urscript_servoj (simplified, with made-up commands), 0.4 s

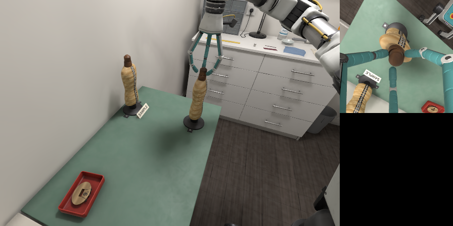R joints 130 79 -109 105 -79 105 113, 417 -402 282, 0 0 -100, -4 100 0, 34, tips 0 -24 199, 20 13 199, -23 5 198. Torso joints 337. Base. Camera 376 253 604, 18 -74 -65, -96 -28 5
servoj([2.2602, 1.3855, -1.8973, 1.8294, -1.3858, 1.8329, 1.9746])
rq_move(205)
set_thumb([0.000, -0.024, 0.199])
set_index([0.020, 0.013, 0.199])
set_middle([-0.023, 0.005, 0.198])
set_torso([0.337])
set_base([0.000, 0.000, 0.0000])

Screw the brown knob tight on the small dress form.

servoj([2.2587, 1.3892, -1.8965, 1.8283, -1.3865, 1.8337, 1.9431])
rq_move(204)
set_thumb([0.000, -0.024, 0.200])
set_index([0.021, 0.012, 0.199])
set_middle([-0.020, 0.012, 0.199])
set_base([0.000, 0.000, -0.0003])
